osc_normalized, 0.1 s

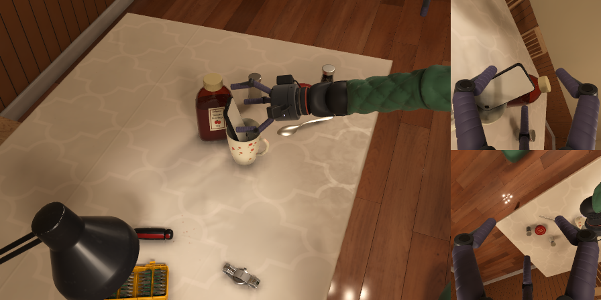R 553 -189 382, 0 0 -100, 0 100 0, 102. L 908 46 177, 96 16 -23, 23 3 97, 102. Camera 566 884 973, 29 -63 -72, -93 -37 -5

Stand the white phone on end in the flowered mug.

[0.000, 0.000, 0.000, 0.000, 0.000, 0.000, -1.00, -0.103, -0.016, 0.041, 0.000, 0.000, 0.000, -1.00]
